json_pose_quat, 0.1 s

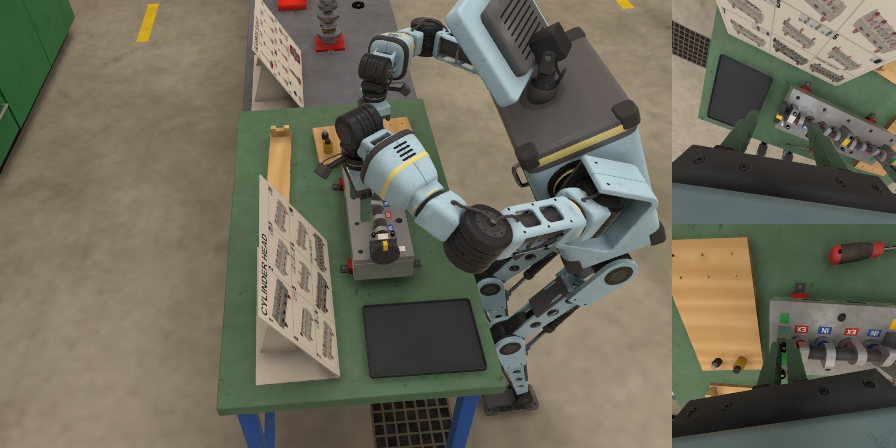R 456 -262 172, 0 0 -100, -28 96 0, 9. L 538 176 322, 0 0 -100, 20 -98 0, 69. Base. Camera 618 1098 1229, -2 -69 -72, -100 7 -4
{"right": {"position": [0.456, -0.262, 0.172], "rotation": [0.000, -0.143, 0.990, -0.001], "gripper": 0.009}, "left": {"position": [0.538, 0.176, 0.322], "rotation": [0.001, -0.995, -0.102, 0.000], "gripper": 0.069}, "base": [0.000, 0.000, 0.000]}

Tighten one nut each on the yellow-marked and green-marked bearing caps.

{"right": {"position": [0.456, -0.263, 0.171], "rotation": [-0.001, -0.142, 0.990, -0.002], "gripper": 0.000}, "left": {"position": [0.526, 0.141, 0.305], "rotation": [0.001, -0.953, -0.302, 0.000], "gripper": 0.036}}
